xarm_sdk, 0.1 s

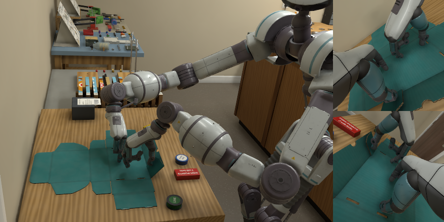R 785 -43 822, 1 0 -100, 2 100 0, 44, tips 21 13 153, 21 101 154, 8 54 92. L 721 69 843, -6 0 -100, -100 2 6, 44, tips 21 -13 153, 22 -101 154, 8 -54 93. Base. Camera 949 1169 1610, -25 -87 -43, -97 24 9
right.set_servo_cartesian([785.0, -42.9, 822.1, 179.9, 0.3, 178.6])
right.set_gripper_position(314)
right.move_thumb(21.1, 13.2, 152.6)
right.move_index(20.7, 101.1, 153.6)
right.move_middle(8.3, 54.0, 91.6)
left.set_servo_cartesian([720.5, 69.4, 843.2, 176.5, -0.2, -91.0])
left.set_gripper_position(314)
left.move_thumb(21.2, -13.1, 152.9)
left.move_index(21.5, -100.9, 154.4)
left.move_middle(8.4, -54.0, 92.8)
base.move(0.0, 0.0, 0.0)

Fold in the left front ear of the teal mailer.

right.set_servo_cartesian([783.5, -45.6, 795.5, 180.3, -0.2, 178.8])
right.set_gripper_position(295)
right.move_thumb(21.1, 15.5, 153.0)
right.move_index(21.6, 100.9, 154.3)
right.move_middle(8.3, 54.0, 91.7)
left.set_servo_cartesian([726.7, 68.1, 836.7, 175.8, -0.4, -91.2])
left.set_gripper_position(312)
left.move_thumb(22.4, -12.9, 153.0)
left.move_index(21.5, -101.2, 154.4)
left.move_middle(8.4, -54.0, 92.9)
base.move(0.0, -0.1, 0.0)
